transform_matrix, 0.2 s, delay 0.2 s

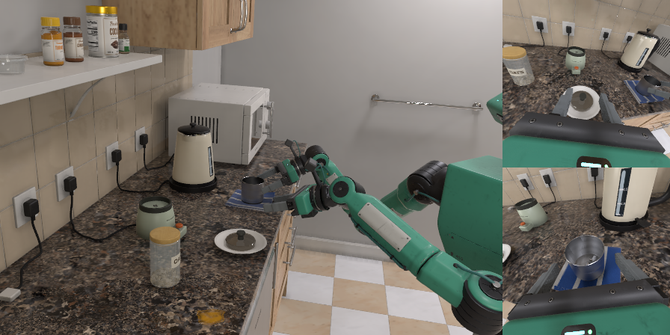R 400 -681 66, 79 -40 -46, -45 -89 1, 110. L 601 -349 157, 44 -82 -37, -88 -47 1, 52. Camera 1306 570 649, -53 -78 -32, -83 55 5
right matrix: 0.417 -0.448 0.791 0.400 -0.203 -0.894 -0.399 -0.681 0.886 0.006 -0.464 0.066; gripper: 0.110
left matrix: 0.180 -0.882 0.436 0.601 -0.319 -0.472 -0.822 -0.349 0.931 0.008 -0.366 0.157; gripper: 0.052

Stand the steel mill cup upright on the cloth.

right matrix: 0.419 -0.447 0.790 0.356 -0.203 -0.895 -0.398 -0.659 0.885 0.007 -0.465 0.130
left matrix: 0.180 -0.881 0.437 0.601 -0.318 -0.473 -0.822 -0.349 0.931 0.009 -0.365 0.157
